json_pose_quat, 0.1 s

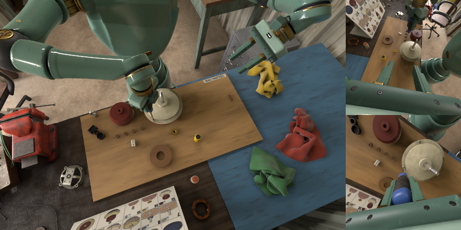R 480 -71 224, 0 0 -100, -69 72 0, 29. L 502 237 359, -1 -71 -70, -100 1 0, 45. Base. Camera 770 -78 801, -36 13 -93, 34 94 0
{"right": {"position": [0.480, -0.071, 0.224], "rotation": [0.001, -0.373, 0.928, 0.000], "gripper": 0.029}, "left": {"position": [0.502, 0.237, 0.359], "rotation": [0.275, 0.649, -0.655, 0.270], "gripper": 0.045}, "base": [0.000, 0.000, 0.000]}

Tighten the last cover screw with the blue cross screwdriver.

{"right": {"position": [0.481, -0.072, 0.224], "rotation": [0.000, -0.593, 0.805, 0.000], "gripper": 0.019}, "left": {"position": [0.501, 0.237, 0.359]}}
